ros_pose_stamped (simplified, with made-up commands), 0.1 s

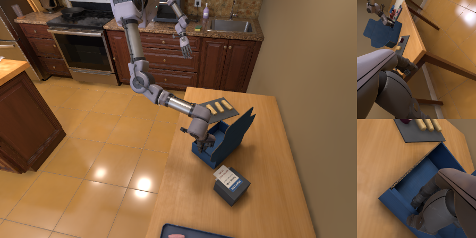R 426 -500 73, -1 -22 -98, 46 86 -20, 5, tips 15 32 125, 21 54 126, 5 51 123, -12 43 56, -28 40 50. L 216 433 135, 38 -1 -93, -10 99 -5, 96, tips 15 12 123, 26 -105 124, 5 -106 125, -16 -106 122, -40 -102 103. Base. Camera 397 -1073 858, -12 70 -71, 99 16 0
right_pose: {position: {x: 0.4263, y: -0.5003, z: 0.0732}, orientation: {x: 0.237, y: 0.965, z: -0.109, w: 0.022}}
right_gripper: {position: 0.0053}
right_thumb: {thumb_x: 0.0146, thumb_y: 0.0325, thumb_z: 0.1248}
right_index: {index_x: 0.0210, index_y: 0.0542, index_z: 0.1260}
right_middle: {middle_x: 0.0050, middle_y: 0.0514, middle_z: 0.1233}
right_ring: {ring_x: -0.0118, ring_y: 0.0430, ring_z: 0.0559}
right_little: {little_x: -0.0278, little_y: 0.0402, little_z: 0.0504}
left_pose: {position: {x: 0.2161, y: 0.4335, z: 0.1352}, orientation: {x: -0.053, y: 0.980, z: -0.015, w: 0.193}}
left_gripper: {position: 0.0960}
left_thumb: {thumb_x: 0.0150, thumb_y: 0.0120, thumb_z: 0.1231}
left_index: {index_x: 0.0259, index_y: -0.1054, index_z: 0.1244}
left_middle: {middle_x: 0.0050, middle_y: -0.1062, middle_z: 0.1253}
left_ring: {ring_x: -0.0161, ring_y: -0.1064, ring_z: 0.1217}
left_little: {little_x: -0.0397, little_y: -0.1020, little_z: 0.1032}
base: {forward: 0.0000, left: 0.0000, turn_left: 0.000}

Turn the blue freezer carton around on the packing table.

right_pose: {position: {x: 0.4433, y: -0.5059, z: 0.0737}, orientation: {x: 0.181, y: 0.977, z: -0.109, w: 0.028}}
right_gripper: {position: 0.0000}
right_thumb: {thumb_x: 0.0145, thumb_y: 0.0452, thumb_z: 0.1209}
right_index: {index_x: 0.0200, index_y: 0.0457, index_z: 0.1233}
right_middle: {middle_x: 0.0050, middle_y: 0.0481, middle_z: 0.1218}
right_ring: {ring_x: -0.0117, ring_y: 0.0430, ring_z: 0.0559}
right_little: {little_x: -0.0274, little_y: 0.0398, little_z: 0.0508}
left_pose: {position: {x: 0.2161, y: 0.4333, z: 0.1352}, orientation: {x: -0.053, y: 0.980, z: -0.015, w: 0.192}}
base: {forward: -0.0001, left: -0.0002, turn_left: 0.000}
